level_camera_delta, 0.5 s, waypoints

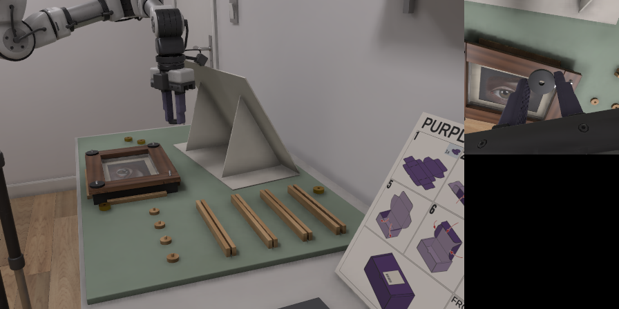R -151 283 1140, 0 100 1, 74 1 -67, 33. Base. Camera 456, -1 32 95, 100 4 0

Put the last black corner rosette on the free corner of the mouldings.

R497555424500500500468 B500500500
